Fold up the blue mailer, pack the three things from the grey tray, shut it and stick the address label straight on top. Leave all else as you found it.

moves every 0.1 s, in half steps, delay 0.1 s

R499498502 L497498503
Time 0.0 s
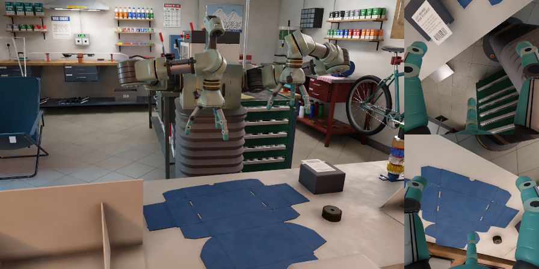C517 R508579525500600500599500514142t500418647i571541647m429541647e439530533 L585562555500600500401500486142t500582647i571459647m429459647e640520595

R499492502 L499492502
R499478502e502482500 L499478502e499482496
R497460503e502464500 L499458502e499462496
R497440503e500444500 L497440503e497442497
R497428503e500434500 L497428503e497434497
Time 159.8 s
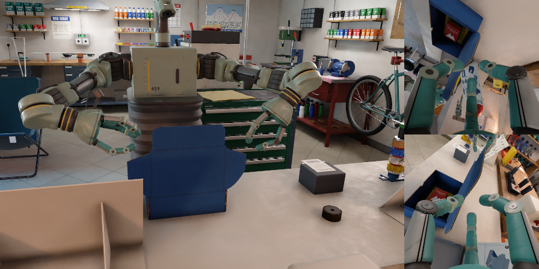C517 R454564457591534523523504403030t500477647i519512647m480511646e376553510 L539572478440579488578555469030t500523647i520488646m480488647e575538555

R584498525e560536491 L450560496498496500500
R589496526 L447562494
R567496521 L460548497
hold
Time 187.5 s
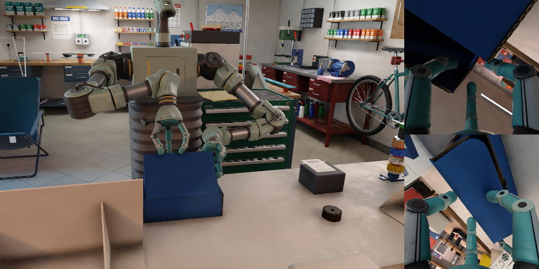C517 R476587494510585449576526559055t500465647i531518647m470517647e404551504 L511603499496511401547588508049t500532647i528484647m472484647e576584584

L508510566t500499500i498501500m502501500
L520502582506498499500t500493497i492504497m508505497
Ri498499500 L556482558516496490500t500487495i484509493m516510493e548460544
L587466520528494481500t500500501i499501501m501501501e567418523
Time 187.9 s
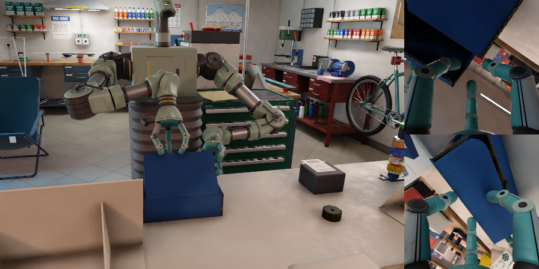C517 R476588494510585449576526559054t500465647i531518647m470518647e404551504 L511604506497512401547588509038t500526646i524486646m477486646e578586590

L594462473545500472500t500499500i497502500m502501500e570382485
L580466441558508467500t500507503i507496504m492495504e559364455
L558472426563518464500e543356434
L542476420565528463500e527354425
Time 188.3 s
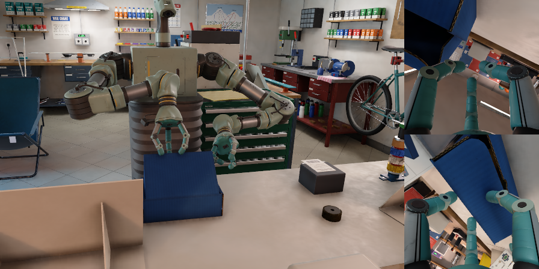C517 R476588494510585449576526559054t500465647i530517647m470518647e404551504 L524600506500530405557578525027t500522645i518490645m482490645e587572591

Ri499500499 L528480423561540464500
L519486425556550470500
L509488430551558473500
L505490429547562474500
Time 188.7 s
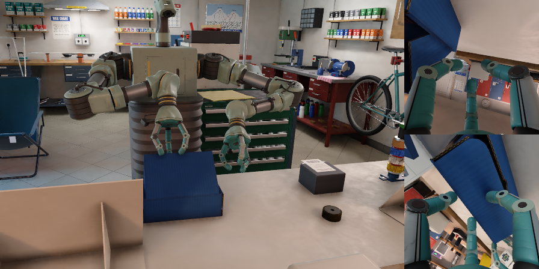C517 R476588494510585449576526559054t500465647i530517646m470518647e404551504 L530599495493560420576555535036t500526647i522487647m477487647e591551581

L503490429543564475500
L503490427543566475500
L501490428541566475500
L495494429538568478500
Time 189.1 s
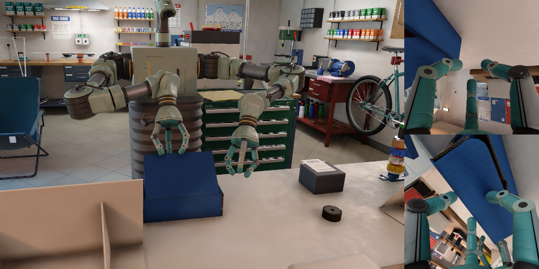C517 R476588494510585449577526559054t500465647i530517646m470518647e404551504 L531600484480579442591537519036t500526647i522487647m477487647e587534570

Rt500499500 L484504436531572482500
Rm501500500 L474518445519578487500
L463532451510582491500
Ri500500501 L458542457501584496500
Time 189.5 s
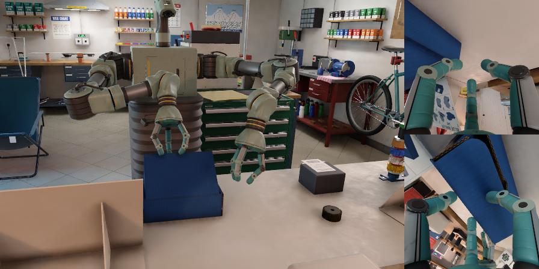C517 R476588494510585449576526559054t500465647i530518646m470518647e404551504 L530601474473590466596525490036t500526647i522487647m477487647e577530556

L455548460495584497500
L457552461493582498500
L458558465493580498500
L460566471494572499500
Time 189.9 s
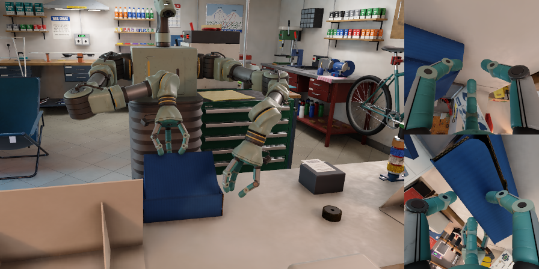C517 R476588494510585449576526559054t500465647i530517647m470518647e404551504 L524607467463591480583523450036t500526647i522487647m477487647e565540546

L468566494496554499500
L475556516
L486536526
Ri501499500
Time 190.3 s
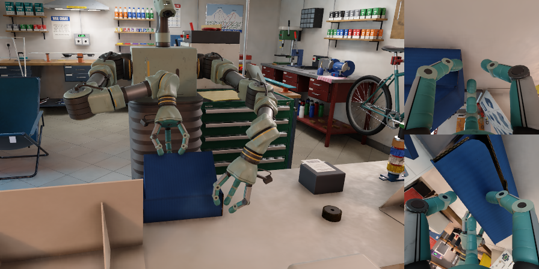C517 R475588493511585449577526559054t500465647i529518647m470518647e404551504 L519618464459591491563522426036t500526647i522487647m477487647e551549539

hold
L499500506500500500500
Rm500500499
Ri501500500 L499498502
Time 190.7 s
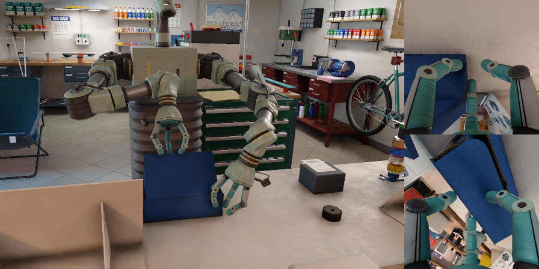C517 R476588494510585449577526559054t500464647i530517647m470517647e404551504 L518620467459591491562521424036t500526647i522487647m477487647e553551540

hold
hold
R500508492m500500501
R502520483500502500500
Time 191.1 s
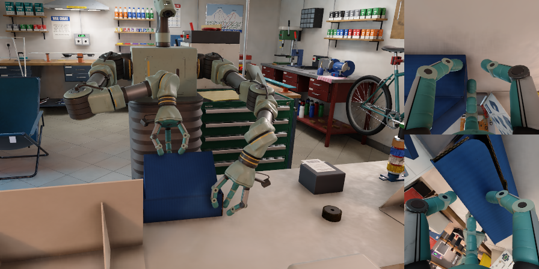C517 R475588494510585449577526559054t500464647i530517647m470517646e404551504 L518620466459591492562521424036t500526647i522487647m477487647e553551540

R503536479504502501500i501500500
R502544481506502501500t500501500
R500550490502500500500
R500552498496500499500e495568522
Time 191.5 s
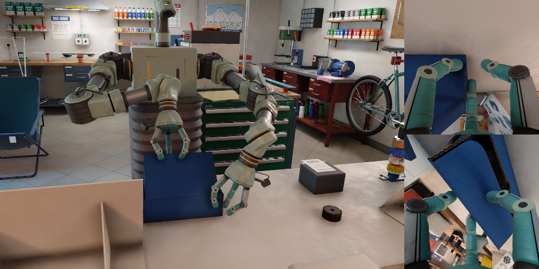C517 R476592491510586450577525559055t500464647i531518646m469517647e404555506 L518620467459591492562521424036t500526647i522487647m477487647e552551540

R499552504491500498500i500499500
R498550507491500498500
R498536507494500499500i498498500
R499522504 Lm501500500
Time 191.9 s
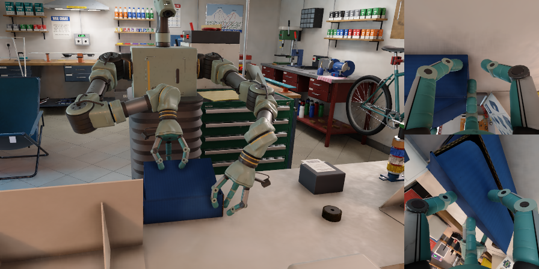C517 R476599490510585448577526558057t500465647i534519647m469517647e403564508 L518620466459591492562521424036t500526647i522487647m477487647e552551540

Ri494497499m502501499
Rm502502499 Lm501499500
Rt500503499i494498498m505499499
Rt500506498i490496497m509496498
